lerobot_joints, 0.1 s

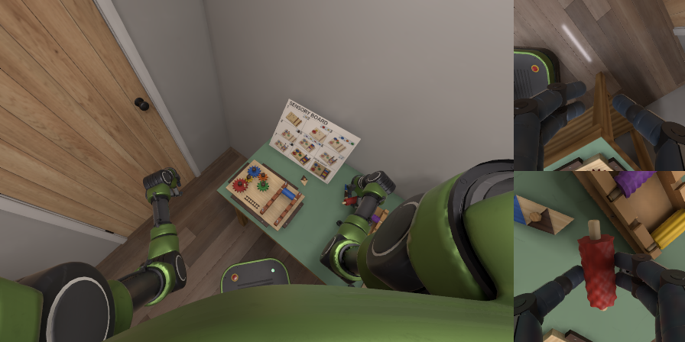R joints 49 3 84 23 -70 121, 364 -520 112, -20 -3 -98, -98 -8 21, 27, tips 0 -22 144, 12 22 146, -12 22 146. L joints 12 6 79 12 -46 161, 558 302 117, 0 0 -100, 100 -3 0, 27, tips 0 22 145, 12 -22 146, -12 -22 146. Torso joints 837. Base. Camera 98 -11 1025, 48 -8 -87, -16 -99 0
{"right_j1.pos": 49.0, "right_j2.pos": 2.6, "right_j3.pos": 83.5, "right_j4.pos": 23.5, "right_j5.pos": -69.5, "right_j6.pos": 121.1, "right_grip.pos": 21, "right_thumb_x.pos": 0.0, "right_thumb_y.pos": -22.4, "right_thumb_z.pos": 144.3, "right_index_x.pos": 11.5, "right_index_y.pos": 21.7, "right_index_z.pos": 146.4, "right_middle_x.pos": -11.5, "right_middle_y.pos": 21.7, "right_middle_z.pos": 146.3, "left_j1.pos": 11.6, "left_j2.pos": 5.9, "left_j3.pos": 78.8, "left_j4.pos": 11.9, "left_j5.pos": -45.9, "left_j6.pos": 161.3, "left_grip.pos": 21, "left_thumb_x.pos": 0.0, "left_thumb_y.pos": 22.4, "left_thumb_z.pos": 145.2, "left_index_x.pos": 11.5, "left_index_y.pos": -21.7, "left_index_z.pos": 146.3, "left_middle_x.pos": -11.5, "left_middle_y.pos": -21.5, "left_middle_z.pos": 146.5, "t1.pos": 836.8, "forward.pos": 0.0, "left.pos": 0.0, "turn_left.pos": 0.0}

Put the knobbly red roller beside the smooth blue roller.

{"right_j1.pos": 40.0, "right_j2.pos": 0.1, "right_j3.pos": 86.5, "right_j4.pos": 24.1, "right_j5.pos": -80.5, "right_j6.pos": 102.6, "right_grip.pos": 10, "right_thumb_x.pos": 0.0, "right_thumb_y.pos": -8.4, "right_thumb_z.pos": 139.4, "right_index_x.pos": 11.5, "right_index_y.pos": 9.6, "right_index_z.pos": 142.4, "right_middle_x.pos": -11.5, "right_middle_y.pos": 9.7, "right_middle_z.pos": 142.3, "left_j1.pos": 11.7, "left_j2.pos": 5.9, "left_j3.pos": 78.8, "left_j4.pos": 12.0, "left_j5.pos": -45.9, "left_j6.pos": 161.3, "left_grip.pos": 21, "left_thumb_x.pos": 0.0, "left_thumb_y.pos": 22.4, "left_thumb_z.pos": 145.2, "left_index_x.pos": 11.5, "left_index_y.pos": -21.2, "left_index_z.pos": 146.2, "left_middle_x.pos": -11.5, "left_middle_y.pos": -21.0, "left_middle_z.pos": 146.6, "t1.pos": 836.8, "forward.pos": 0.0, "left.pos": 0.0, "turn_left.pos": 0.0}
